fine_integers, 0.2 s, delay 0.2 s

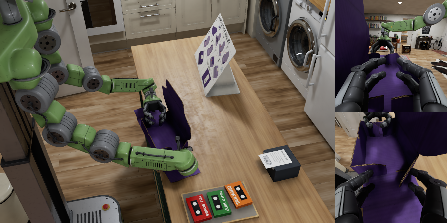R 544 -142 908, -1 77 -64, 100 1 0, 80, tips 18 -47 147, 18 49 147, -18 48 147, -18 -48 147. L 494 54 957, 1 -100 -5, -100 -1 0, 22, tips 19 19 146, 18 -19 147, -18 -19 147, -18 20 147. Base. Camera 367 -1218 2112, 11 75 -66, 98 -19 -5
54448,-14171,90786,-16918,-17123,-7903,8041,1779,-4724,14680,1842,4917,14669,-1842,4782,14690,-1842,-4837,14681,49355,5434,95715,12587,-12406,11869,2200,1862,1912,14647,1842,-1888,14677,-1842,-1932,14659,-1842,1999,14667,0,0,0

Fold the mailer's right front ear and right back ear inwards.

53857,-10926,90695,-16641,-17235,-7773,8122,1872,-4937,14578,1842,4791,14684,-1842,4782,14697,-1842,-4829,14689,48809,4833,94572,12292,-12179,12024,2235,1816,1919,14662,1842,-1922,14687,-1842,-2020,14662,-1842,2251,14738,-5,-2,-1
